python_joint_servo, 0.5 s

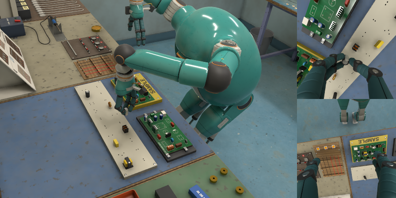R joints 145 64 -70 119 125 -98 1, 362 -86 207, 0 0 -100, 0 100 0, 126, tips 0 -75 146, 12 74 147, -12 74 147. L joints 131 81 -89 102 -71 88 84, 518 256 88, -3 -2 -100, 81 58 -4, 9, tips 0 14 146, 12 -12 147, -12 -13 147. Torso joints 328. Base. Camera 802 1104 834, -32 -72 -61, -93 37 5
right.servo_j([2.522, 1.119, -1.225, 2.072, 2.185, -1.705, 0.015])
right.gripper.move(0.126)
right.move_thumb(0.000, -0.075, 0.146)
right.move_index(0.012, 0.074, 0.147)
right.move_middle(-0.012, 0.074, 0.147)
left.servo_j([2.285, 1.414, -1.558, 1.778, -1.239, 1.541, 1.463])
left.gripper.move(0.009)
left.move_thumb(0.000, 0.014, 0.146)
left.move_index(0.012, -0.012, 0.147)
left.move_middle(-0.012, -0.013, 0.147)
torso.move(0.328)
base.move(0.000, 0.000, 0.000)

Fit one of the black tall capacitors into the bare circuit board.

right.servo_j([2.522, 1.119, -1.226, 2.071, 2.184, -1.706, 0.014])
left.servo_j([2.235, 1.854, -1.518, 2.163, -1.234, 1.556, 1.408])
left.gripper.move(0.000)
left.move_thumb(0.000, 0.011, 0.145)
left.move_index(0.012, -0.010, 0.146)
left.move_middle(-0.012, -0.011, 0.146)
